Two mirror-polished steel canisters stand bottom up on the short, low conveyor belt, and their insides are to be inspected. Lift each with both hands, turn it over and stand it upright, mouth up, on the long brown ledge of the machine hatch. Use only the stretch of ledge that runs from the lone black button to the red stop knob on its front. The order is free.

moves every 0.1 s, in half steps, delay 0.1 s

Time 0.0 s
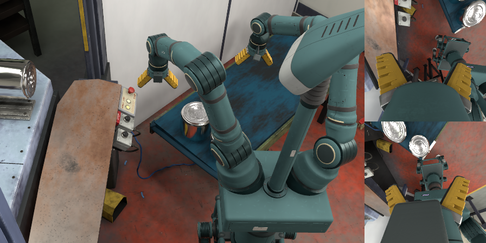C550 R584807583500600500600500502087e637727525 L489802542500600500600500502087e523718473

hold
R500504500 L500504500
R500518500e500518500 L500516500e500518500
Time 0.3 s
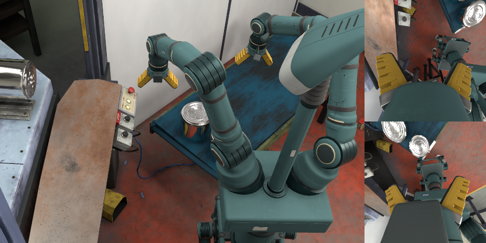C550 R584807583500600500600500502087e637727525 L489802542500600500600500502087e523718473

R500534500e500536500 L500534500e500536500
R500548500e500546500 L500548500e500546500
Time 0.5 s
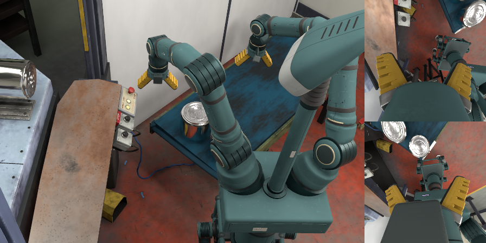C550 R584811583500600500600500502087e637731526 L489806542500600500600500502087e522722473

R500552500e499546503 L500554500e497544504
R500550500e499544503 L500550500e497542504
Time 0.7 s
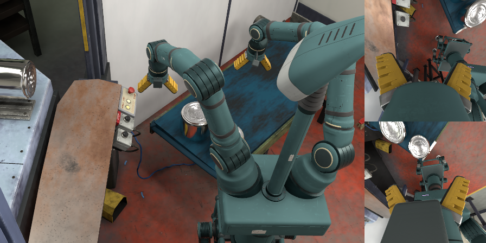C550 R584817583500600500600500502087e637736526 L489812542500600500600500502087e522727473

R500544500e500542500 L500544500e498540501
R500540500e500540500 L500540500e500540500
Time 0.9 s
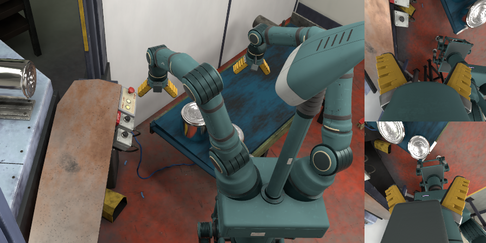C550 R584822583500600500600500502087e637741526 L489817542500600500600500502087e522731473

R500536500e500538500 L500536500e502538499
R501534502e499538498 L500534500e502538499
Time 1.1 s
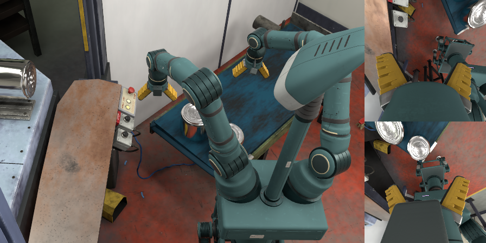C550 R584826583500600500600500502087e637745526 L489821542500600500600500502087e522735473

R500528500e503538496 L500528500e503540496
R500514500e503524496 L500514500e502526495
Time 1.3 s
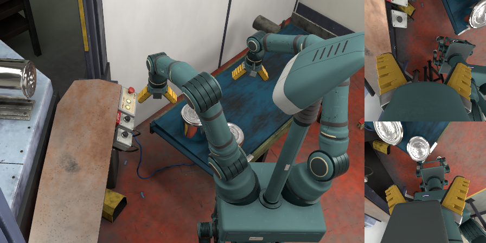C550 R584829583500600500600500502087e637749526 L489824542500600500600500502087e522740473

hold
hold
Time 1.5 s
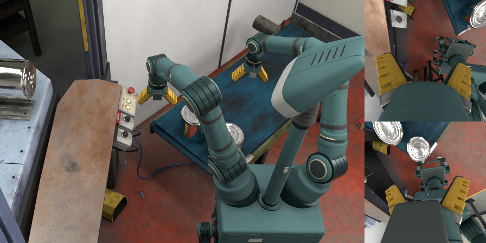C550 R584829583500600500600500502087e638750525 L489825542500600500600500502087e523741472

hold
hold
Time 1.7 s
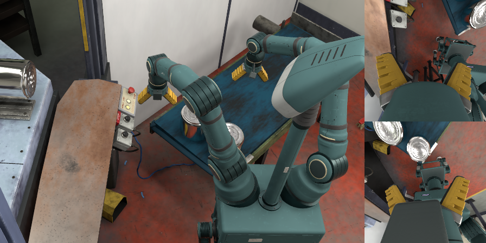C550 R584829583500600500600500502087e638750525 L489825542500600500600500502087e523741472

R506514504499498507475 L503518507503506496474
R514528507497496517500 L509538514506514493500
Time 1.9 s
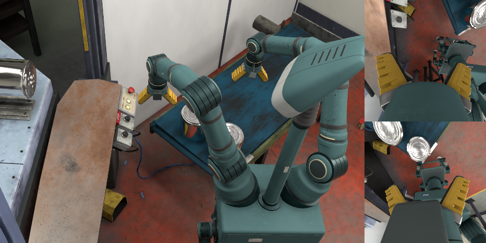C550 R584830583499600500600501502087e637750525 L489825542500600500600500501087e523741472

R523544511494496525500 L515558522508520489500
R528556511493494532500 L518572525511526486500
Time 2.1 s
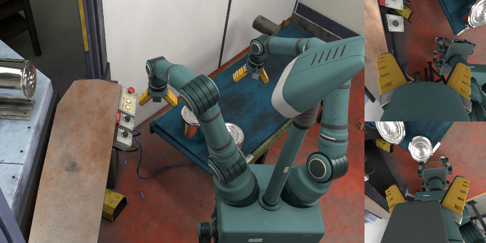C550 R586833584492600498600508504084e640751527 L490830544504600503600497495081e521741474

R528560513493494537500 L521576525515528484500
R528560513493494537500 L523572525515526484500
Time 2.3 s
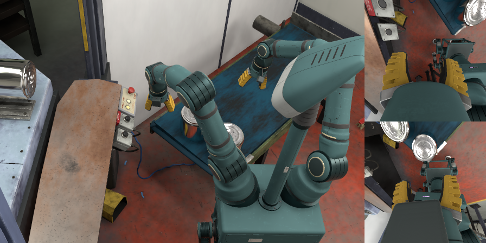C550 R589841586477597494597524506063e648754531 L493840547511599507598490482062e517743481

R531562514493492537500 L526572523513526485500
R529562515493492537500 L529570524513528485500
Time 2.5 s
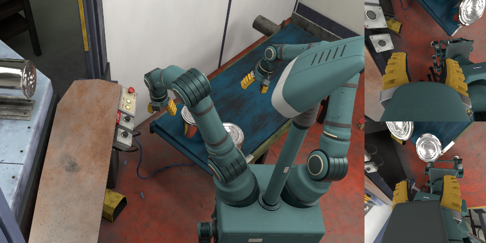C550 R592846587467594492594534507063e651756533 L495846549517598510596486474062e515744484

R529566515493494537500 L534570524513528485500
R531570514493494537500 L536572525514528487500
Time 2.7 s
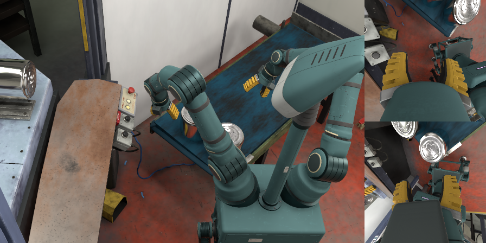C550 R595853589455588488588546509063e658761538 L498854552523596512591483463062e512747489

R530570512493494537500 L539570526514526487500
R530574512493494537500 L542572524515526486500
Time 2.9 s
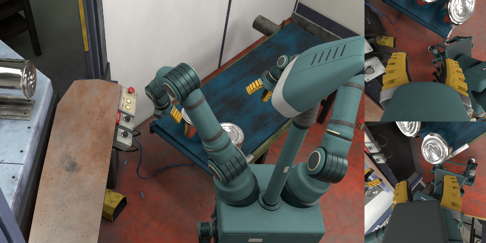C550 R598861590444581484581558509063e666769543 L503862555529595514586481453062e508750495

R528574513493492537500 L543572521516526488500
R526576512493492537500 L547572520518526487500
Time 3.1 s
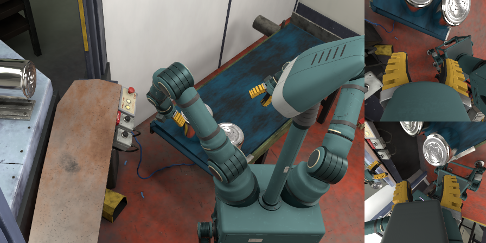C550 R602871592432570479570571509063e677785550 L508872558537591517578479442062e502757503

R523580511493494537500 L552572517520526486500
R520578508493494537500 L553570513520524486500
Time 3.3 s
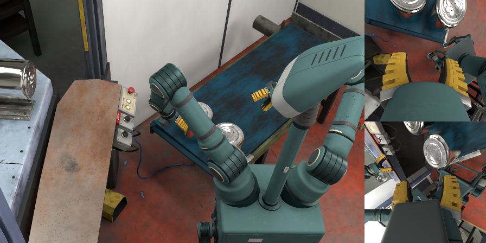C550 R604877593425562476562578509063e680791552 L513878560542589519573479435062e499761506

R519576507492494535500 L551568509521522488500
R519578507492494535500 L550568507523522487500
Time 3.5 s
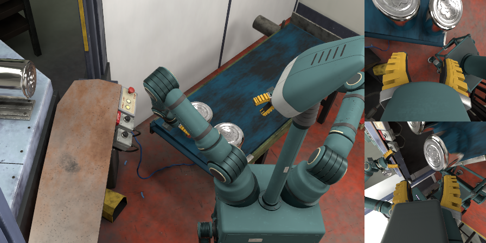C550 R606886594418551473551586508063e685805554 L518885561548585521566481427062e493768509

R514572507493494537500 L546564504524520486500
R513570505493494537500 L544560504524518486500
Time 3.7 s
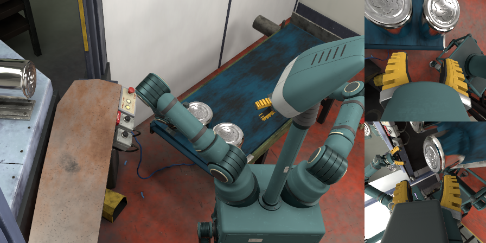C550 R608894595413539469539592506063e688818555 L524893562554581524559485420062e486777511

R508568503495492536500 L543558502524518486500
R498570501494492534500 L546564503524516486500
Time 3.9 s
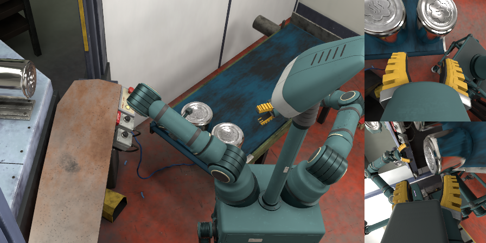C550 R610901595409526466526597505063e688832556 L529899562559576527552489415062e478788510

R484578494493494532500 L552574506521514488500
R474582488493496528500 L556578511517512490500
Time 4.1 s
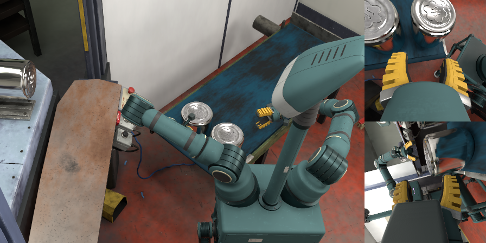C550 R608911595408510463510599502063e681852555 L535909563566569530545495411062e471808509

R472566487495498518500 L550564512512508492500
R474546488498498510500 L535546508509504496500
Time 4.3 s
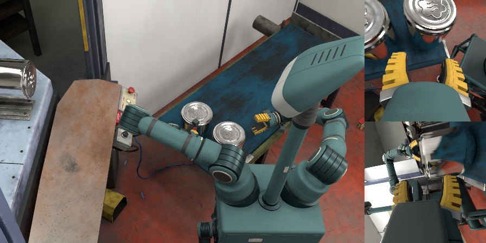C550 R605919593408502461502600500063e675862554 L541916565569565531542498409062e470820510

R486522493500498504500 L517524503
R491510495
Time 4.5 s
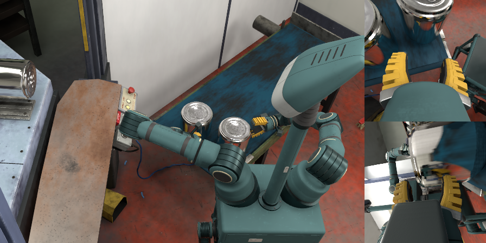C550 R604922593408501461501600500062e673864554 L543919565570564532542500409062e469823510

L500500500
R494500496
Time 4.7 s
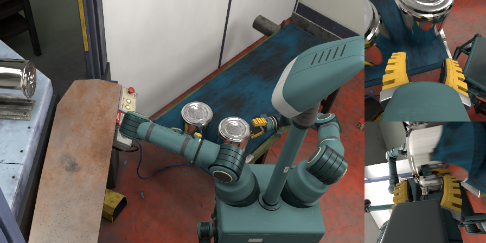C550 R604922593408501461501600500062e672865554 L543919565569565532542500409062e469824511

R495500498498500501500 L503500501
R502500508498506501500 L511500504500498500500
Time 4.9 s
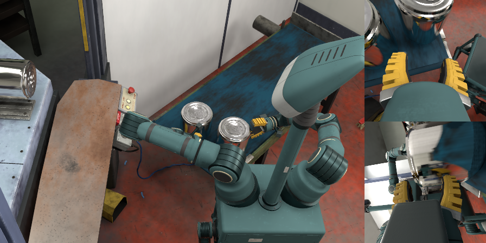C550 R604922593408501461501600501062e672865554 L543919565569565532542500409062e469824511

R510500522499514503500 L521500508500494500500
R523498538499522503500 L535500517499490498500
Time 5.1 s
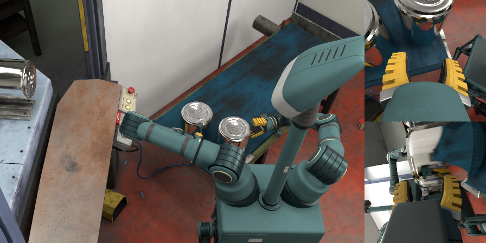C550 R605922594407500464500600500063e673865553 L545919566569565533543500410062e469825511

R529498548498526501500 L544500523501488497500
R530500544500524500500 L539498526502488499500
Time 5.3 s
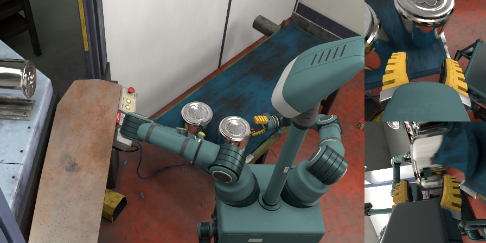C550 R607922599404499472499600500063e674866552 L549919568568564535546500411062e470827512

R522500532500520500500 L527500520500490500500
R510500517 L512500512
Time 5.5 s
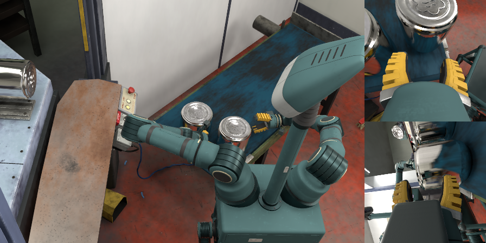C550 R610922604402499482499600500063e676867551 L553919571566564539551500414062e471832514

L504500505
hold
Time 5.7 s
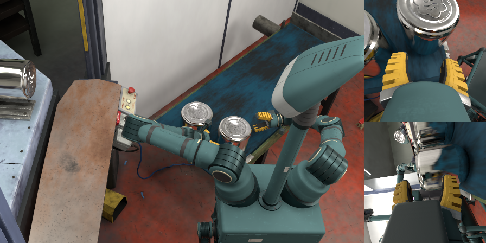C550 R611922605401499483499600500063e676867551 L554919572566564539551500414062e471832514

hold
R504500505500504500500 L505500496
R507498510500506500500 L508500494500498500500
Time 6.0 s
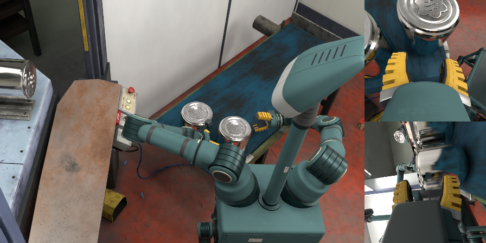C550 R611922605401499483499600500063e676867551 L554919572566564539551500414062e471832514

R507498510500506500500 L505500502502496499500
R504500509 L502500513
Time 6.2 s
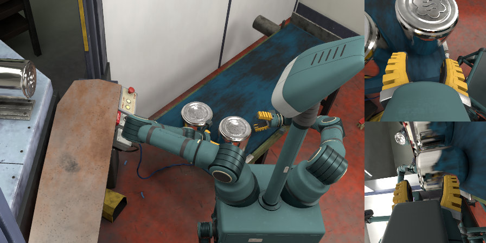C550 R612922606401499486499600500063e677867551 L555919571566564540552500415062e471834513

R503500505500502500500 L499500512
hold
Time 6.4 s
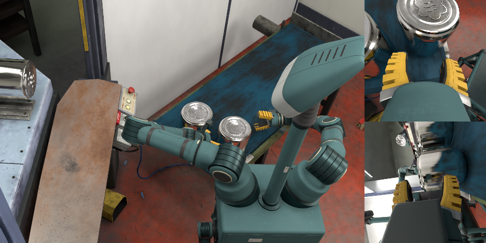C550 R612922607401499487500600500063e676867551 L555919572566563541553500415062e471834514

hold
hold
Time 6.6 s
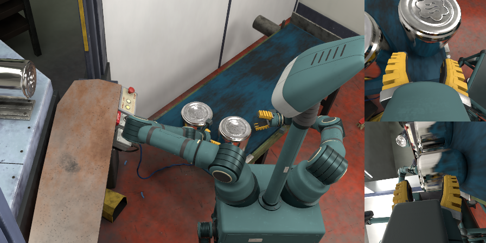C550 R612922607401499487499600500063e676867551 L555919573566563541553500415062e471834514

R497520499 L512522507
R494540496 L527542516
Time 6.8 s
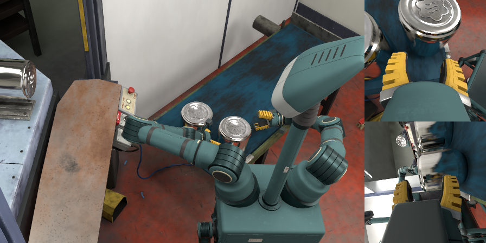C550 R612922607401499487499600500063e677867551 L555919573566563541553500415062e471834514

R485540492 L534548521
R479528488 L536540520
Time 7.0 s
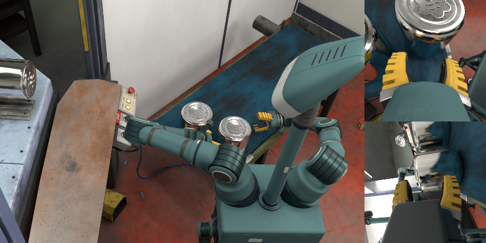C550 R611927606401499487499600500063e671872550 L559925575566563541553500415062e474842518

R478520486 L533530518
R481516487 L528520518
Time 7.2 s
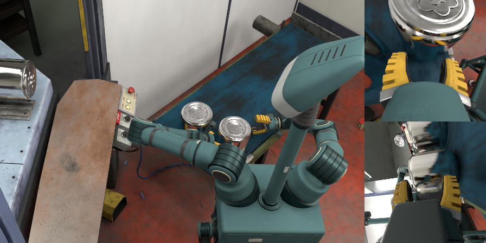C550 R610929605401499487499600500063e671873550 L562928577566563541553500415062e476844519

R484510490 L526510517
R484508490 L530502517
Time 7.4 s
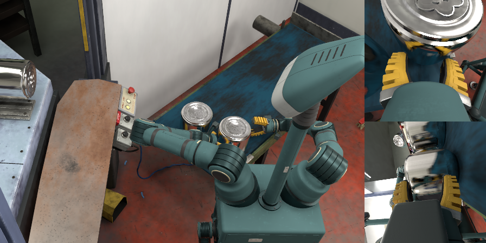C550 R607931603401499487499600500063e670874549 L565931579566563541552500415063e479847523

R480504490 L530500517
R478502491 L528500513
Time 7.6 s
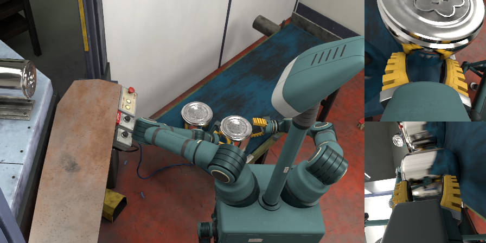C550 R606932603401499488499600500063e670874549 L567931580566563541553500415063e480848524

R478500491500498500497 L522498509
R477500489500498500505
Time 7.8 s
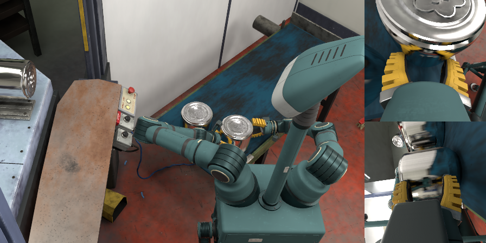C550 R605932603401500488500600500064e671874549 L568931581565564541553500415067e481848526

L520498506
L520498504499502498492
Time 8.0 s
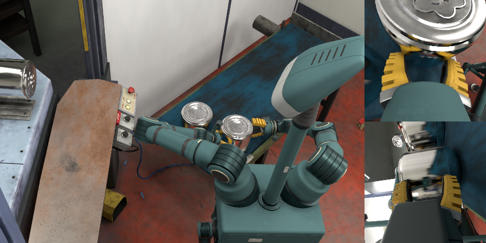C550 R606932603401500489500600500064e671874549 L569931582565564541553500415067e481848526

R478502491500498500507
hold
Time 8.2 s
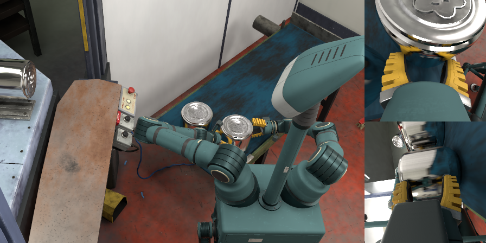C550 R606932603401500489500600500063e671874549 L569931582565564541553500415067e481848526

L520498504501502497504
hold
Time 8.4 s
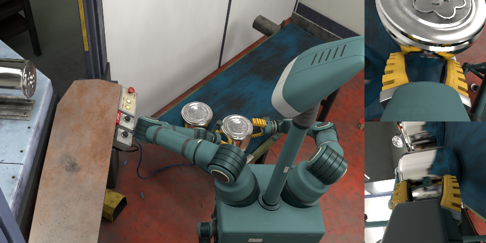C550 R606932603401500489500600500063e671874549 L569931582565564541553500415066e481848526

hold
R472496489497496499500 L518492500497500495500
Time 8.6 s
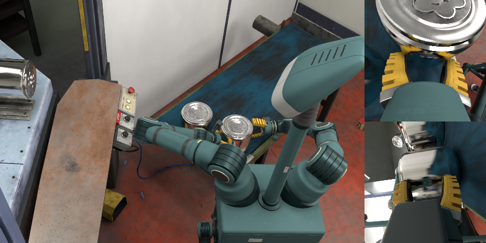C550 R606932603401500489500600500063e671874549 L569931582565564541553500415066e481849525

R468488484494496496500 L513484494496498491500
R460476477488496493500 L507474486494494483500
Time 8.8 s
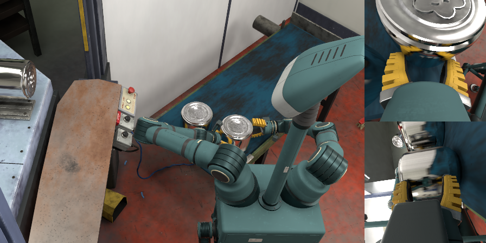C550 R605932602401500488501600499063e671874549 L569931581565563541554499416067e480849525

R455468471484496490500 L502466477493494477500
R447462463481496487500 L494458469491492471500
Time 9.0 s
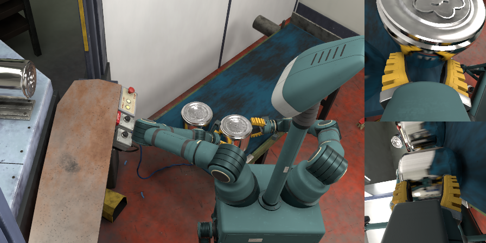C550 R603928601401504487505600494063e677867551 L567928578568560542557493418067e476849518

R441456460477496484500 L488454466487490468500
R436452455476496483500 L484450466486492467500
